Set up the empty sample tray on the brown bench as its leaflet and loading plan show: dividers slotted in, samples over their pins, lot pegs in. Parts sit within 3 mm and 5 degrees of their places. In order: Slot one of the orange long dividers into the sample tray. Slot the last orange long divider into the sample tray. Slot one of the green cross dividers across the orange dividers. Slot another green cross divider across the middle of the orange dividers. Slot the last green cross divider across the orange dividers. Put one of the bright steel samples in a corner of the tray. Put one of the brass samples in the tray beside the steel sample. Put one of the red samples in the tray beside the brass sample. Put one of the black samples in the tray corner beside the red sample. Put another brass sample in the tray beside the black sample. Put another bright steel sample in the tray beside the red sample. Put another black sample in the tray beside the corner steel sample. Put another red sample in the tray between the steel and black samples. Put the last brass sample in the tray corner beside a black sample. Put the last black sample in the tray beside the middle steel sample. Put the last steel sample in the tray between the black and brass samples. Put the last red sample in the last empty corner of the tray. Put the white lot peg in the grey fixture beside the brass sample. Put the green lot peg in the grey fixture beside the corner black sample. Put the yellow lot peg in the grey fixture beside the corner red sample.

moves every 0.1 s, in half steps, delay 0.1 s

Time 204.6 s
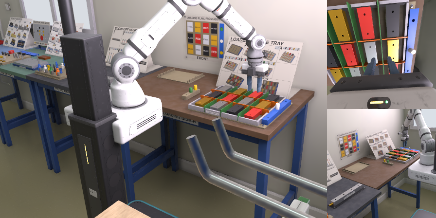C523 R594642624501600500578499437034e522524608

R414500570
R414500570
R414500570
R412500570
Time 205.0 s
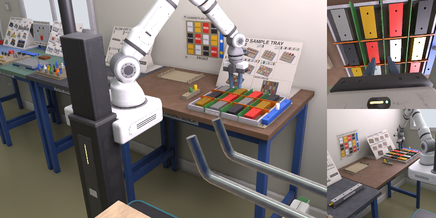C523 R578642637501600500577499437034e512517616

R414500572
R414500572500500502500
R414500570
R414500570
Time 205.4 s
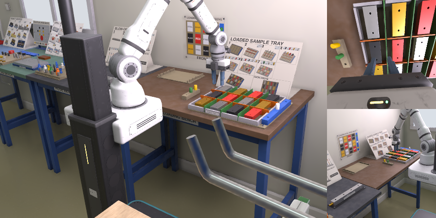C523 R557642655501600500577499437034e502512623

R414500572
R416502570
R419504565
R431508556
